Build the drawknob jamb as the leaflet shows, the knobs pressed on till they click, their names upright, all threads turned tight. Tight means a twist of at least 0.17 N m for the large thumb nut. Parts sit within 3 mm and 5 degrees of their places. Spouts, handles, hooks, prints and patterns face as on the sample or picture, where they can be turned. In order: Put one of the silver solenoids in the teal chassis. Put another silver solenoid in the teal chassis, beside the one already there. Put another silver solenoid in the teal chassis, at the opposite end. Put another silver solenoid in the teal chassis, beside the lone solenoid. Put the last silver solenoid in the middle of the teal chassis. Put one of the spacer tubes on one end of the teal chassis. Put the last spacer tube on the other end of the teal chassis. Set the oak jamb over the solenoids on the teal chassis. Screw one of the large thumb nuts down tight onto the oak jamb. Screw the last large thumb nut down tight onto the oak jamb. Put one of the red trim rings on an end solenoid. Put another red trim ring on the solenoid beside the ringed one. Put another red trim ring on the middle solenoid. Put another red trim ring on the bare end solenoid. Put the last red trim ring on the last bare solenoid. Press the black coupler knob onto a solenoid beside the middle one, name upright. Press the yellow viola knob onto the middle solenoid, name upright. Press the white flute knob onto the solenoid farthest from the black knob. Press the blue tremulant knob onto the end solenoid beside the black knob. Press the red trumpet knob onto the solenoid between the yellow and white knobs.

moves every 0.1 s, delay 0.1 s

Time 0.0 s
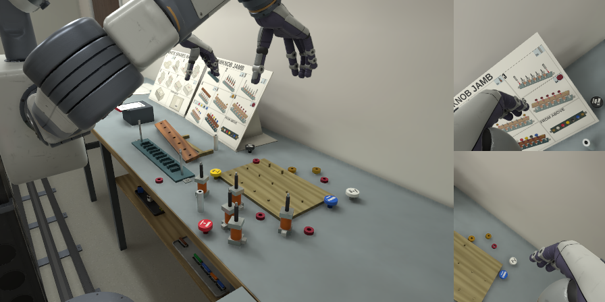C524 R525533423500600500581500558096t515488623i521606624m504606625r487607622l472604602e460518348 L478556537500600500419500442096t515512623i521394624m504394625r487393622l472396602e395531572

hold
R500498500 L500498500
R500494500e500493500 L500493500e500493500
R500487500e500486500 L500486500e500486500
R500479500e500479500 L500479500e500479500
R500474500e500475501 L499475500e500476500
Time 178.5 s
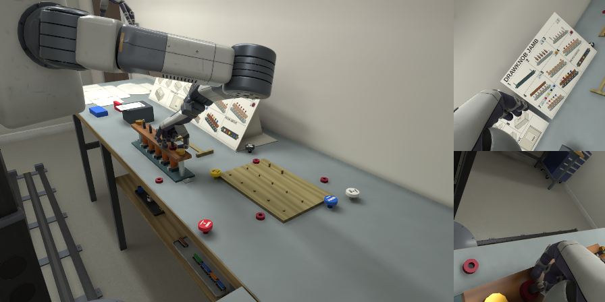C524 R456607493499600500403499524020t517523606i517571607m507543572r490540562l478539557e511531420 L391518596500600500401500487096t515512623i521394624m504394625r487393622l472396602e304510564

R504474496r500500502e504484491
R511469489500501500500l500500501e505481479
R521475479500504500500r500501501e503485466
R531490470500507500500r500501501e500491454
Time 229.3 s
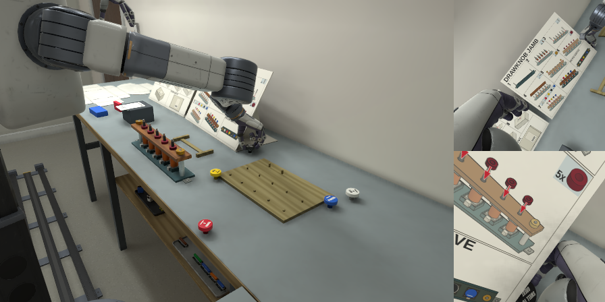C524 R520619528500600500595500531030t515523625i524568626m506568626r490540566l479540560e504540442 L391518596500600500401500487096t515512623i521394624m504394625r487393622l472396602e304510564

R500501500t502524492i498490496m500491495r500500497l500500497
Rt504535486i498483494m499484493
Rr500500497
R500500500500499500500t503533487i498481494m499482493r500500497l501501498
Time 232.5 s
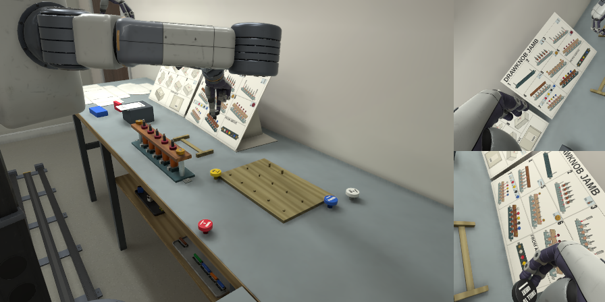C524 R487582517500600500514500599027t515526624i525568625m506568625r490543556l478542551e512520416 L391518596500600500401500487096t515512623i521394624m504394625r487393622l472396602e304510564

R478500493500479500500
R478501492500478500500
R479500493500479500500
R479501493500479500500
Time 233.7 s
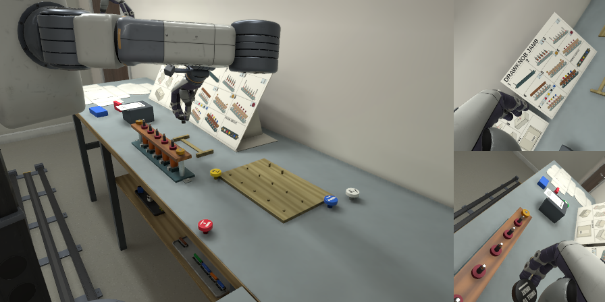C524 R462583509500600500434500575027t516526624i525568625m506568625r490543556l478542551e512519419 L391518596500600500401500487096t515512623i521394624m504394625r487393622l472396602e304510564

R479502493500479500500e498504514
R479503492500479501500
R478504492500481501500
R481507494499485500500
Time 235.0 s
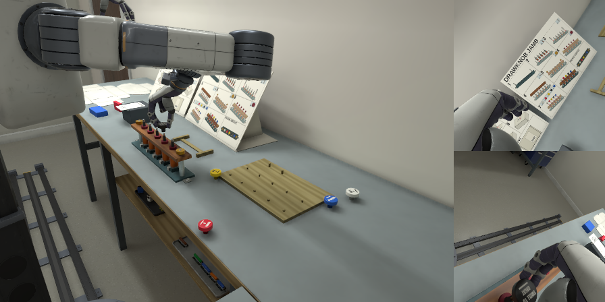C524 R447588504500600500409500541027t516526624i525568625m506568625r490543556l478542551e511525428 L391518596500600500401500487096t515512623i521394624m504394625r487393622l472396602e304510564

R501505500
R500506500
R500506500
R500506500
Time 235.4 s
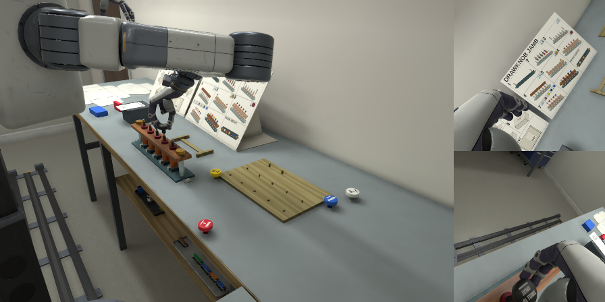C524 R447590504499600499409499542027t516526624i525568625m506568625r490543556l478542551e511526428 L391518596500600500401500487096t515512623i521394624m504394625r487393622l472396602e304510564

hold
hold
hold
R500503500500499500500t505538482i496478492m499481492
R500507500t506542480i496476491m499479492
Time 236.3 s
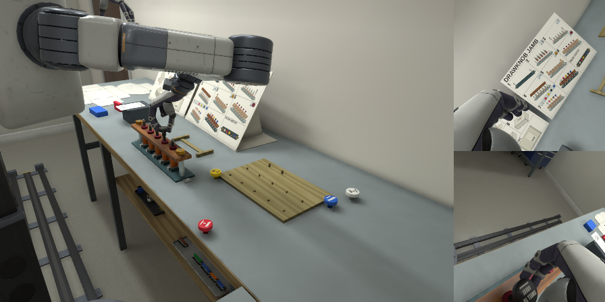C524 R447592504499600500409499541026t516526624i524568625m506567625r490543556l478542551e510527428 L391517596500600500401500487096t515512623i521394624m504394625r487393622l472396602e304510564

R501521500
R501519500
R502512500e499502502
R502504500e500497501
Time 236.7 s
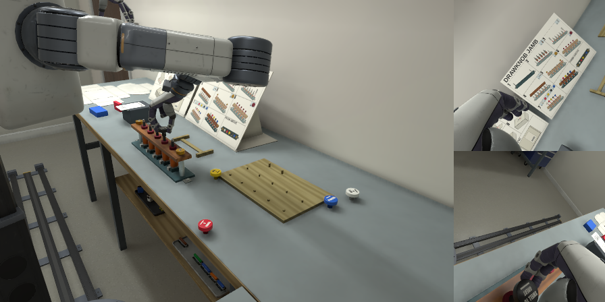C524 R447593504499600500409499541026t515526623i523567625m505566624r490543556l478542551e510528428 L391517595500600500401500487096t515512623i521394624m504394625r487393622l472396602e304510564

R501499500
R501496500499500500500
R501496500
hold
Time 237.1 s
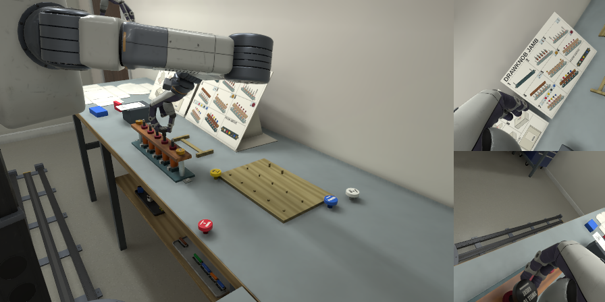C524 R447592504499600499409500541026t515526623i523567625m505567625r490543556l478542551e510526428 L391518597500600500401500487096t515512623i521394624m504394625r487393622l472396602e304510564

hold
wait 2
R500500501t502523493i499488497m500489496
R500501500500499500500t499500500i500499500m500499500
R500501500t500498500i500502500m500502500
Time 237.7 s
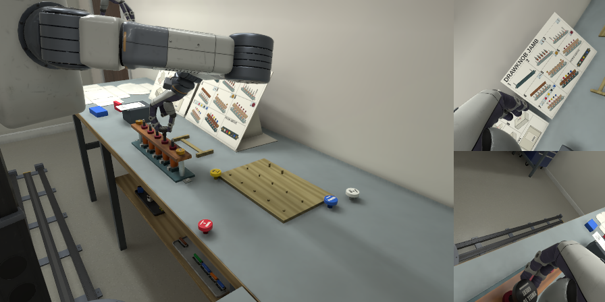C524 R448592504499600499409499541027t515526624i523568625m505567625r490543556l478542551e510526428 L391518596500600500401500487096t515512623i521394624m504394625r487393622l472396602e304510564

Rt500497500i500504500m500504500
Rt500491500i500510500m500510500r500499502l500499501
R500501500i500510500m501510500r500496504l501498505
Rt500495500i500504500m501504500r500499505l500499504
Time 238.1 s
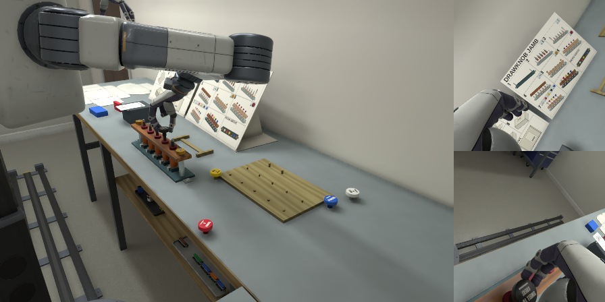C524 R448592504499600499408499540036t515521624i523572625m505572625r490543556l478541551e510526429 L391518596500600500401500487096t515512623i521394624m504394625r487393622l472396602e304510564

Ri500499500m501500500r500499503l501498504
R499499500t500502500m501498500r500501505l500499504
R500489499l501499504
R503479498l500501503
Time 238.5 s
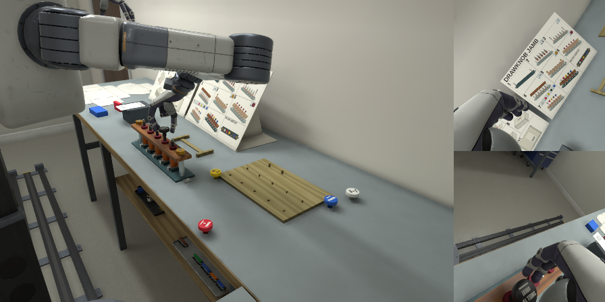C524 R448592504499600499408499540045t515516624i523576626m506576625r490541561l479539556e510526429 L391518596500600500401500487096t515512623i521394624m504394625r487393622l472396602e304510564

R515474492500503500500r500500502l500500502
R527480484500508500500l500500501
R539495477500513500500r500499501e505493453
R546512473501516499500r500499501e502498447
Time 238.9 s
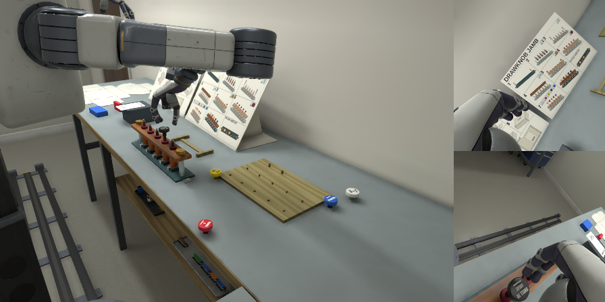C524 R452584501499600499410500544043t515518624i523576626m506576625r490541565l478539560e512523422 L391518597500600500401500487096t515512623i521394624m504394625r487393622l472396602e304510564

R547526473500517499500e499503449
R546532474500517499500e496506452
R544533476500517500500e494506458
R542534476500517499500
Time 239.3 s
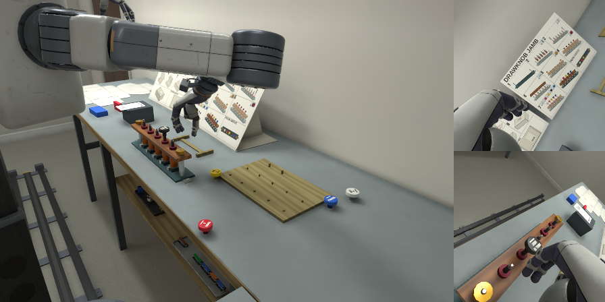C524 R470591491499600500422500563043t515518624i523576626m506576625r490540566l478539560e511523402 L391518596500600500401500487096t515512623i521394624m504394625r487393622l472396602e304510564

R540534476500517499500
R537534478500516499500
R529533483500512500500
R518529490500507500500
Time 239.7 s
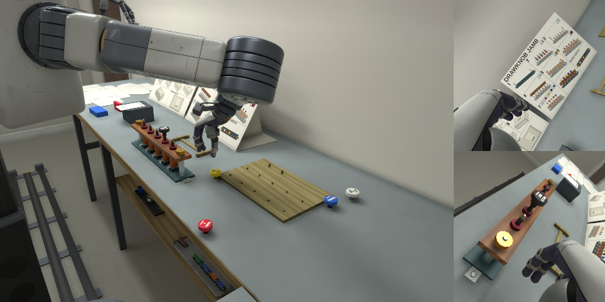C524 R487606481500600500440500580043t515518624i523576626m506576625r490540566l478539560e508526388 L391518596500600500401500487096t515512623i521394624m504394625r487393622l472396602e304510564

R508518496
hold
hold
hold
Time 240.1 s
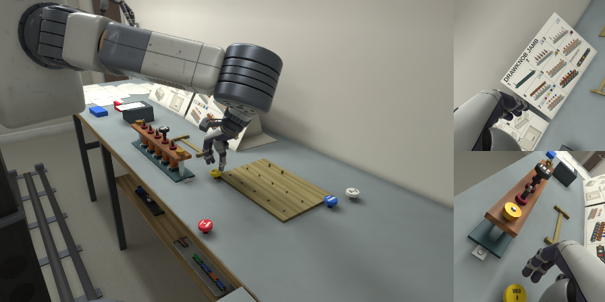C524 R490612479500600500443500582043t515518624i523576626m506576625r490540566l478539560e508528388 L391518596500600500401500487096t515512623i521394624m504394625r487393622l472396602e304510564

R500500500
R500504500
R500511500
R500516500
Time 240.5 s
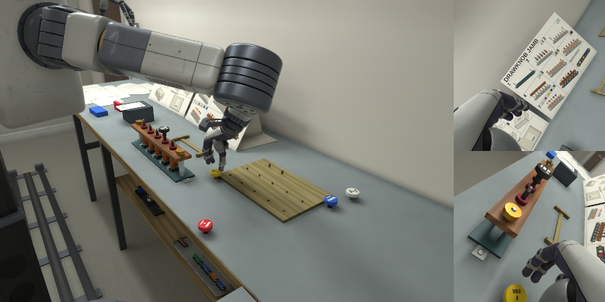C524 R490612479500600500443500582043t515518624i523576626m506576625r490540566l478539560e508528388 L391518596500600500401500487096t515512623i521394624m504394625r487393622l472396602e304510564

R500517501
R500513500
hold
hold
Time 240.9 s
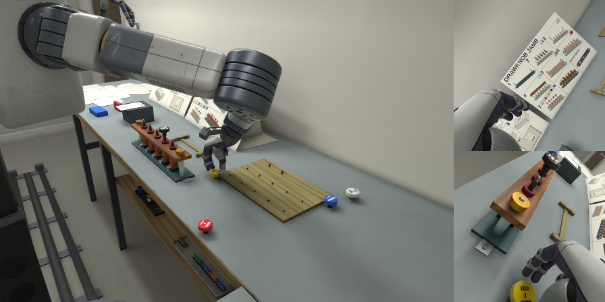C524 R490618479500600500443500582043t515518624i523576626m506576625r490540566l478539560e508531390 L391518596500600500401500487096t515512623i521394624m504394625r487393622l472396602e304510564

hold
Rt500505500i500494500m500494500
R500500500500499500500t500512500i500488500m500488500
hold
R500500500500500500500t500505500i500494500m500495500
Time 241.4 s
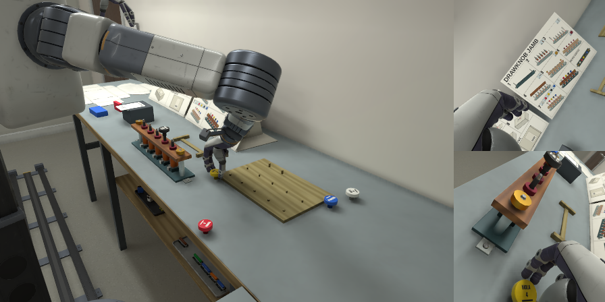C524 R490619479500600500443500582034t515522624i523571626m506571625r490540566l478539560e508531390 L391518596500600500401500487096t515512623i521394624m504394625r487393622l472396602e304510564

Rt500506499i500497499m500498499
R500501500500500500500t502520494i499491497m499492496r500500497l501501498
Rt503532488i498485494m499486493
Rt504534487i498483494m499484493r500500497l501500497
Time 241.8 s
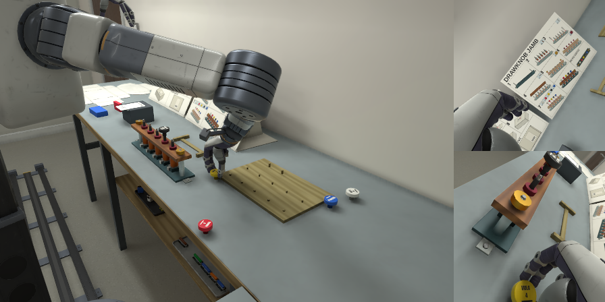C524 R490619479500600500443500582029t515524625i524567626m506568625r490540566l479539559e508531390 L391518596500600500401500487096t515512623i521394624m504394625r487393622l472396602e304510564

Rt504534487i497481494m500482493r500500497l500500498
Rr500500497l500500498
Rm500483493r500500497l500500498
R500496500r500500497l501501498e501495500
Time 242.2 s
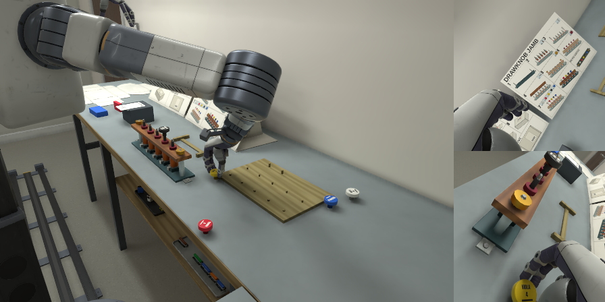C524 R490619479500600500442500582027t515525624i524567625m506567625r490540561l479540556e508531390 L391518596500600500401500487096t515512623i521394624m504394625r487393622l472396602e304510564

R500490500
R500478501r500501497l500501498
R498468502
R494462504500504500500
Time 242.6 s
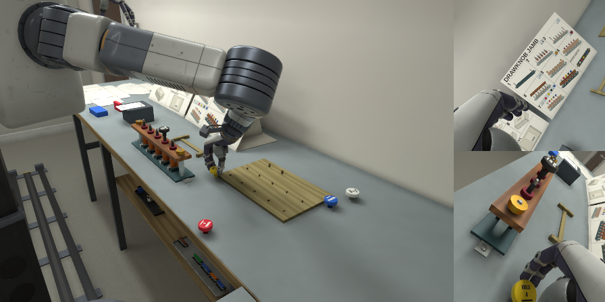C524 R490613479500600500442500582027t515525624i524567626m507567625r490541558l479541553e508528388 L391518596500600500401500487096t515512623i521394624m504394625r487393622l472396602e304510564

R490464506500511500500r499501499l500501498
R488470508500518500500
R487476509500520500500
R486481510500521500500r500501499
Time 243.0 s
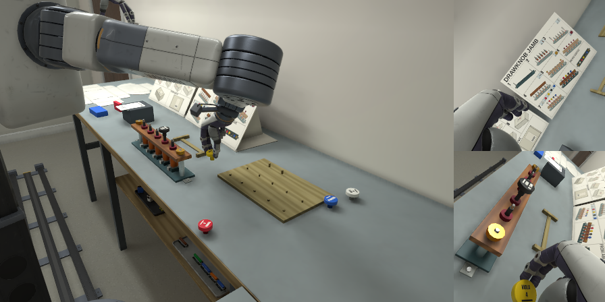C524 R487601481500600500453500588027t515525624i524567626m507567625r490541557l478542552e507524385 L391518596500600500401500487096t515512623i521394624m504394625r487393622l472396602e304510564

R486483510500521500500
R485484511500521500500
R484485511500521500500e503501509
R482486512500522500500e504504515
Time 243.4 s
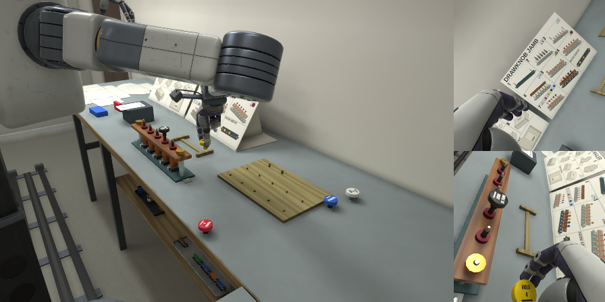C524 R482594485501600500478500598027t515525624i524567626m507567625r490542556l478542551e507523386 L391518596500600500401500487096t515512623i521394624m504394625r487393622l472396602e304510564

R482487513500522500500e506504518
R483488513501521501500
R483488513501521500500
R482489513500521500500
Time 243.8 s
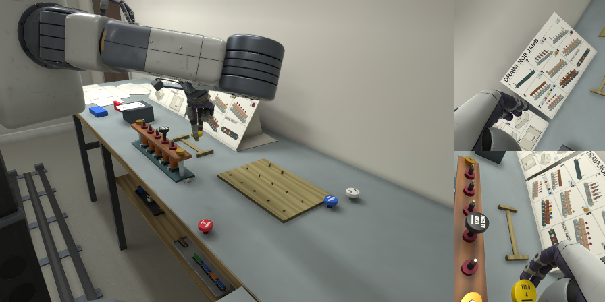C524 R474589491500600500510500599027t515525624i524567626m507567625r490542556l478542551e510525394 L391518596500600500401500487096t515512623i521394624m504394625r487393622l472396602e304510564

R481490513500522500500
R481491513500521500500
R481491513500521500500
R480491513500521500500
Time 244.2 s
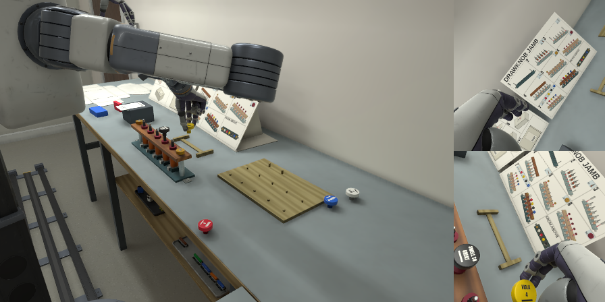C524 R468585495501600500534499594027t515525624i524567626m507567625r490542556l478542551e511529406 L391518596500600500401500487096t515512623i521394624m504394625r487393622l472396602e304510564

R481492513500521500500
R481492514500521500500e492509554
R481492514500521500500e488508555
R480493514500521500500e485508554
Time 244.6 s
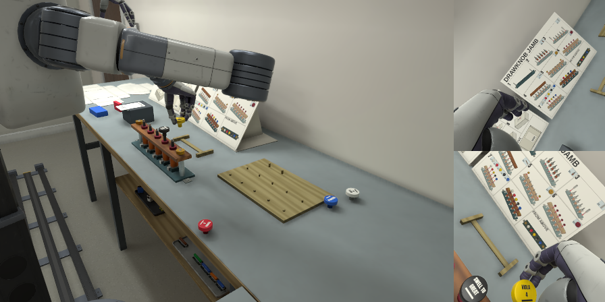C524 R461582500500600501559499581027t515525624i524567626m507567625r490542556l478542551e510534425 L391518596500600500401500487096t515512623i521394624m504394625r487393622l472396602e304510564

R480494513499521500500e484500553
R480495514499521500500e482490554
R480495514499520500500e480482552
R480497514500520500500e477480549
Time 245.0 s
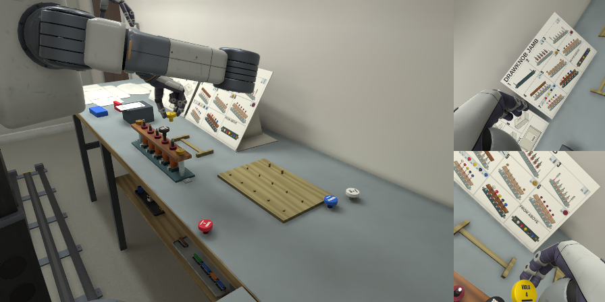C524 R453579506500600500579500561027t515525624i524567626m507567625r490542556l478542551e504534446 L391518596500600500401500487096t515512623i521394624m504394625r487393622l472396602e304510564

R480498514500521500500e475480546
R480501514500521500500e474482542
R481505513500521500500e473482538
R483510512500520500500e474488532
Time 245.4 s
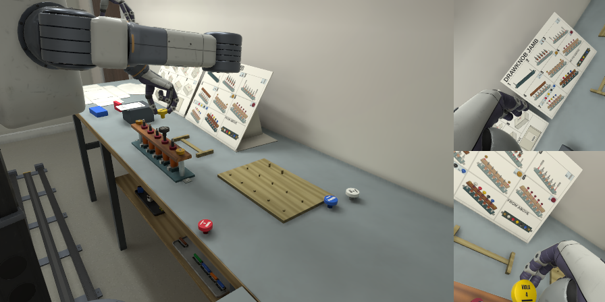C524 R444579512500600500594500534027t515525624i524567626m507567625r490542556l478542551e492525468 L391518596500600500401500487096t515512623i521394624m504394625r487393622l472396602e304510564

R486514510500519500500e476493526
R490518507500514500500e483495518
R494521504500508500500e489493512
R498518502500504500500e493495507
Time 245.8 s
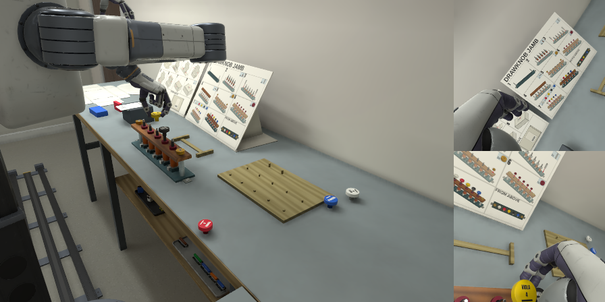C524 R440584515501600500599499513027t515525624i524567626m507567625r490542556l478542551e486523475 L391518596500600500401500487096t515512623i521394624m504394625r487393622l472396602e304510564

Re497497503
hold
R500500499
hold
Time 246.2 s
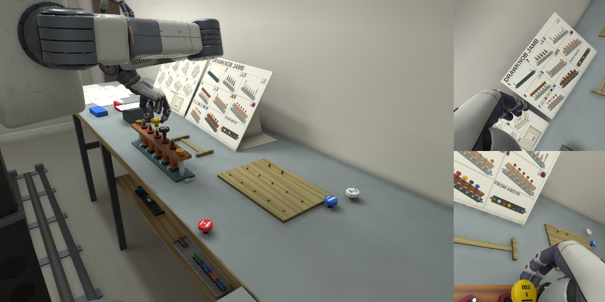C524 R439588515501600500600499509027t515525624i524567626m507567625r490542556l478542551e484522477 L391518596500600500401500487096t515512623i521394624m504394625r487393622l472396602e304510564

hold
R500501500501499501500
R500502500501498502500
R500504500501498502500
R500505500
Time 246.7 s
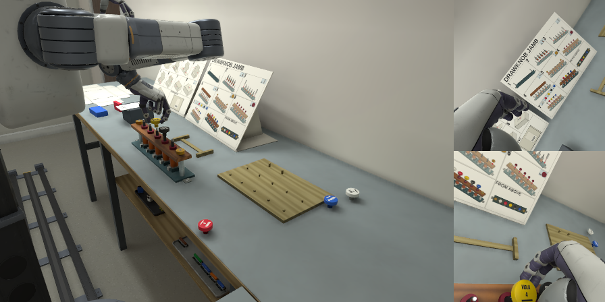C524 R439589515500600501599500511027t515525624i524567626m507567625r490542556l478542551e485522476 L391518596500600500401500487096t515512623i521394624m504394625r487393622l472396602e304510564

R500506500
R500506500t503534486m499483493r500501500
hold
hold
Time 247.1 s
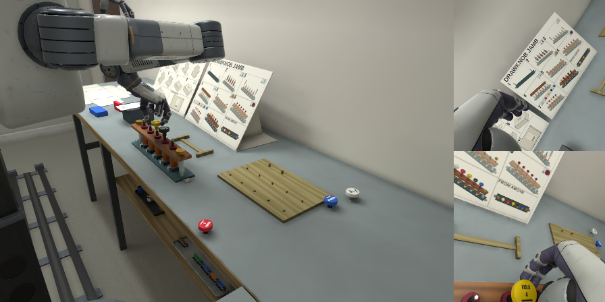C524 R439591516499600501599501512027t515525624i524567626m506567625r490542556l478542551e485523476 L391518596500600500401500487096t515512623i521394624m504394625r487393622l472396602e304510564

hold
R500504500t504538483i497478492m499481492
R500508500t504542480i497476491m499479491
R500512500
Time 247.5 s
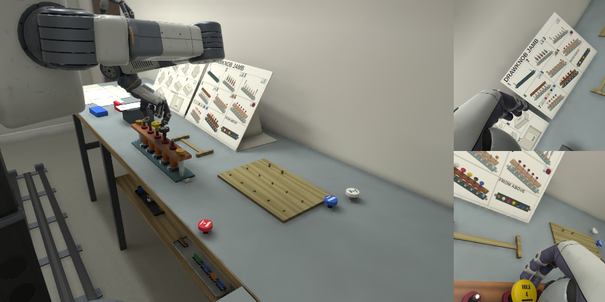C524 R439592516499600502599501512026t515526624i524567626m505567625r490543556l478542551e485523476 L391518596500600500401500487096t515512623i521394624m504394625r487393622l472396602e304510564

R500515499m500479491
R501519499t505542480m500478490
R501521500
R501521500
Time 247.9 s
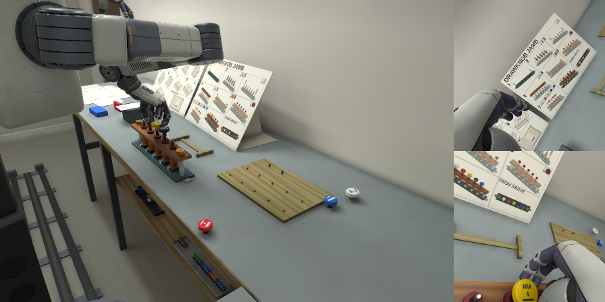C524 R439593516500600503599500511026t515526624i524566625m504566624r490543556l478542551e485525476 L391517596500600500401500487096t515512623i521394624m504394625r487393622l472396602e304510564

R500519499
R500512499
R500504499
R500500499e500496501
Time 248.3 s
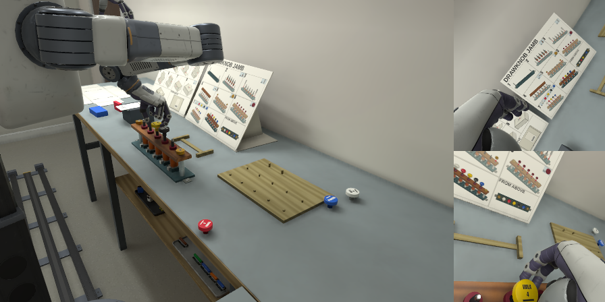C524 R439592516499600503599501511026t515526624i524566625m504566624r490543556l478542551e485525476 L391518596500600500401500487096t515512623i521394624m504394625r487393622l472396602e304510564

R500497499
hold
hold
hold
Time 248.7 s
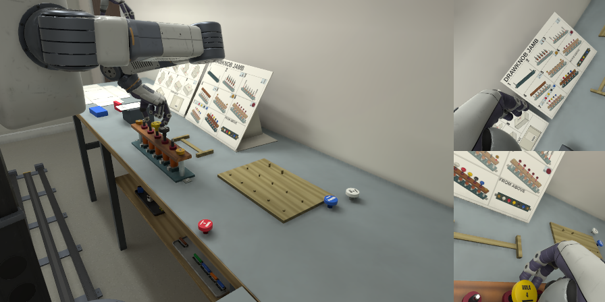C524 R439592516499600501599501512026t515525624i524566625m504566625r490543556l478542551e485523476 L391518596500600500401500487096t515512623i521394624m504394625r487393622l472396602e304510564

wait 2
Rt502524493i498488497m501489496
R500501500500499500500t501500500i500499500m500499500
Rt500498500i500502500m500502500
Rt500497500i500504500m499504500
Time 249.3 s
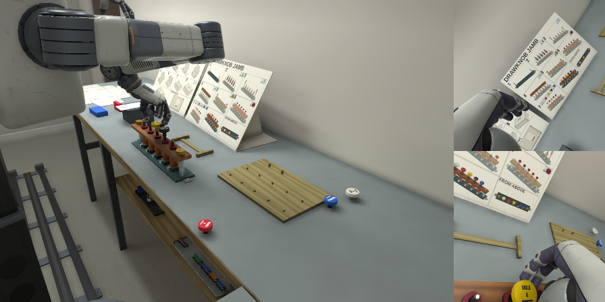C524 R439592516499600501599501512028t515524624i524567626m505566625r490543556l478542551e485523476 L391518596500600500401500487096t515512623i521394624m504394625r487393622l472396602e304510564

Rt500492500i500510500m500510500r500499502l500499501
Ri499510500m501510500r500500504l500499503
Rt500496500i500505500m502505500r500499504l500499503
R500498500r500497504l501499506
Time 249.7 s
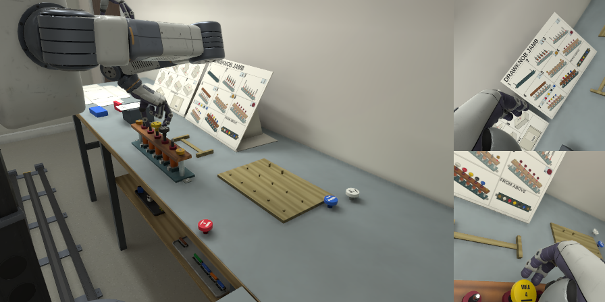C524 R439592516499600501599501512043t515517624i524576626m504575625r490542558l478541552e485523476 L391518596500600500401500487096t515512623i521394624m504394625r487393622l472396602e304510564

R501488499t500502500r500498504l501499505
R506479497i500499500r500498504e504477498
R521478491500501500500r500500502l500499502e515467488
R537483484500502500500r500500502e526470474
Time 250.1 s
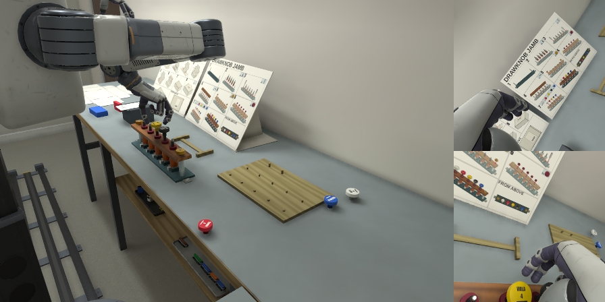C524 R440587515499600501599501512044t515517624i524576626m506576625r490540564l479540558e487516474 L391518596500600500401500487096t515512623i521394624m504394625r487393622l472396602e304510564

R550493478500504500500r500500502e537490459
R554500476500505500500e538501453
R555505475500506500500e532503452
R555507476500506500500e529498451
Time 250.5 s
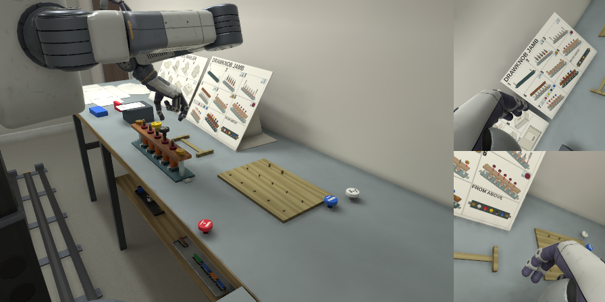C524 R456584508499600502600501508043t515518624i524576626m506576625r490540566l478539559e498514462 L391518596500600500401500487096t515512623i521394624m504394625r487393622l472396602e304510564

R554508477500506499500e525496451
R554509476499506499500e521497451
R554510476499506499500e518498451
R554510476500506500500e514500451
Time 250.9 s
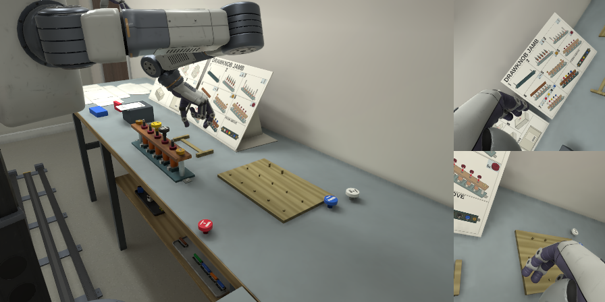C524 R480588497499600501600501499043t515518624i524576626m506576625r490540566l478539559e509513438 L391518596500600500401500487096t515512623i521394624m504394625r487393622l472396602e304510564

R554509477500506500500e511500452
R554509476500507500500e508500454
R554509476500507499500e505498459
R554510476500506499500
